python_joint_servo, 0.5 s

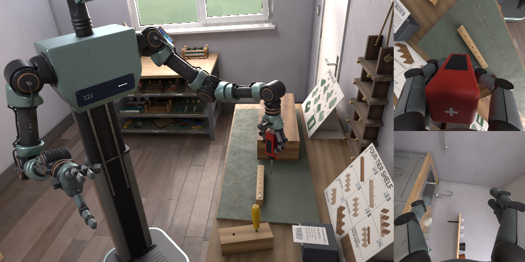R joints -6 15 129 -1 -32 6, 585 -269 1313, 100 2 2, -2 17 98, 112, tips 0 -65 146, 12 65 147, -12 64 147. L joints 23 35 80 35 -102 -6, 522 462 1072, 4 -4 -100, -100 0 -4, 35, tips 0 25 144, 12 -28 147, -12 -27 146. Torso joints 933. Base. Camera 1182 -370 1784, -70 50 -51, 62 77 -10
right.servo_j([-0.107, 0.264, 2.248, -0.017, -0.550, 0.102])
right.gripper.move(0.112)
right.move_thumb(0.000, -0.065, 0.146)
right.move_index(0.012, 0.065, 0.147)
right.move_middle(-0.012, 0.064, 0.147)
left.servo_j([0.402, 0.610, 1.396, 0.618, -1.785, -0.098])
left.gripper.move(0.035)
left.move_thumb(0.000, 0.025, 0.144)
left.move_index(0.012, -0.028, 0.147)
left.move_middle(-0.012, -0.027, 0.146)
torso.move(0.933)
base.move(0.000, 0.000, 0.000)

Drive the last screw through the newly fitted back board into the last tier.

right.servo_j([-0.108, 0.262, 2.249, -0.016, -0.550, 0.099])
right.move_thumb(0.000, -0.066, 0.146)
right.move_middle(-0.012, 0.065, 0.147)
left.servo_j([0.341, 0.435, 1.459, 0.465, -1.764, -0.043])
left.gripper.move(0.020)
left.move_thumb(0.000, -0.008, 0.128)
left.move_index(0.012, 0.001, 0.136)
left.move_middle(-0.012, 0.001, 0.136)
